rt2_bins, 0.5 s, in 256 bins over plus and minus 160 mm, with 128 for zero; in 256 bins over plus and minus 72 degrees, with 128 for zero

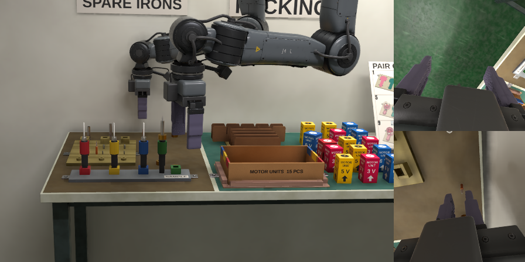R 304 -446 77, 0 1 -100, -22 -98 -1, 22. L 383 253 205, 0 0 -100, 0 -100 0, 94. Base. Camera 736 1310 528, -32 -91 -27, -94 33 3

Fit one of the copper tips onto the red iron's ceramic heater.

0 127 125 116 128 128 128 195 128 128 128 128 128 128 0 128 128 128
